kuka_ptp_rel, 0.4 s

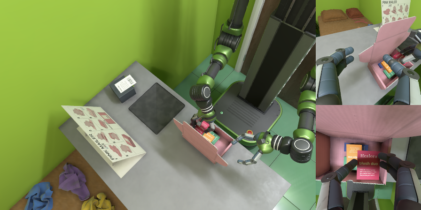R joints -14 10 90 35 -80 87, 578 -49 118, 34 -2 -94, 16 -98 8, 48, tips 0 -34 145, 12 30 146, -12 33 147. L joints 16 5 99 71 -99 31, 601 167 252, 73 -51 -47, -57 -82 0, 68, tips 0 44 145, 12 -42 147, -12 -42 147. Torso joints 758. Base. Camera 948 182 1304, -24 -37 -90, -68 72 -12

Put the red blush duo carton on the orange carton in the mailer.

R: PTP_REL {A1 -2.61, A2 1.97, A3 -2.97, A4 -0.72, A5 2.30, A6 1.61}
R: GRIP(33.8)
L: PTP_REL {A1 -0.04, A2 -0.07, A3 0.13, A4 -0.02, A5 0.02, A6 0.05}
